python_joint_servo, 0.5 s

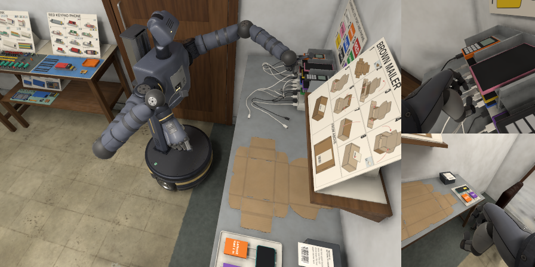R joints 81 86 -37 125 -101 104 -98, 419 -399 1040, 24 24 -94, 71 -70 0, 13, tips 17 28 106, 17 67 108, 6 43 74, -10 40 66, -22 39 60. L joints 110 33 -117 67 -108 99 -41, 670 382 905, 31 11 -94, 26 -96 -3, 8, tips 17 -30 107, 18 -63 108, 7 -44 67, -10 -41 59, -22 -40 54. Torso joints 521. Base. Camera 768 -862 1804, -34 54 -77, 88 46 -6
right.servo_j([1.419, 1.496, -0.651, 2.173, -1.759, 1.809, -1.709])
right.gripper.move(0.013)
right.move_thumb(0.017, 0.028, 0.106)
right.move_index(0.017, 0.067, 0.108)
right.move_middle(0.006, 0.043, 0.074)
right.move_ring(-0.010, 0.040, 0.066)
right.move_little(-0.022, 0.039, 0.060)
left.servo_j([1.922, 0.569, -2.040, 1.161, -1.881, 1.721, -0.709])
left.gripper.move(0.008)
left.move_thumb(0.017, -0.030, 0.107)
left.move_index(0.018, -0.063, 0.108)
left.move_middle(0.007, -0.044, 0.067)
left.move_ring(-0.010, -0.041, 0.059)
left.move_little(-0.022, -0.040, 0.054)
torso.move(0.521)
base.move(0.000, 0.000, 0.000)

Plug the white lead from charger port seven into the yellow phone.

right.servo_j([1.420, 1.495, -0.650, 2.174, -1.759, 1.810, -1.708])
right.move_thumb(0.017, 0.027, 0.106)
right.move_index(0.017, 0.068, 0.107)
right.move_little(-0.021, 0.039, 0.060)
left.servo_j([1.931, 0.605, -2.028, 1.223, -1.877, 1.711, -0.670])
left.move_middle(0.007, -0.044, 0.073)
left.move_ring(-0.010, -0.040, 0.066)
left.move_little(-0.021, -0.038, 0.058)
